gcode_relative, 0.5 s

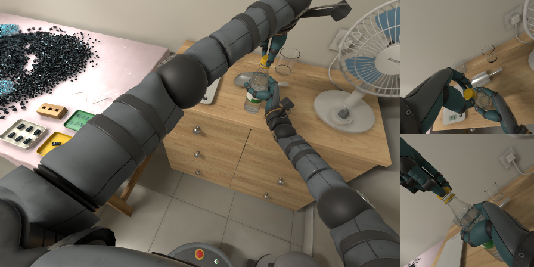R 671 42 116, 40 91 -8, 91 -39 14, 27, tips 16 31 122, 21 84 126, 5 62 125, -12 72 122, -28 90 109. L 662 11 224, 5 -2 -100, -97 -24 -4, 24, tips 16 -26 124, 24 -64 125, 6 -66 125, -10 -43 56, -22 -42 51. Camera 125 24 561, 53 20 -83, 34 -94 0

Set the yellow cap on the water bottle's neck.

T1 G91 G1 X-0.1 Y-0.3 Z0.1 A0.0 B0.0 C0.0 S12.2
T1 M100 (thumb) -0.6 -1.4 0.4
T1 M100 (ring) 0.0 1.1 0.0
T2 G91 G1 X-1.0 Y0.0 Z-4.9 A0.1 B0.1 C-14.2 S8.2
T2 M100 (thumb) -0.4 -3.9 -1.7
T2 M100 (index) -0.6 1.6 -1.0
T2 M100 (middle) -0.8 2.4 -1.9
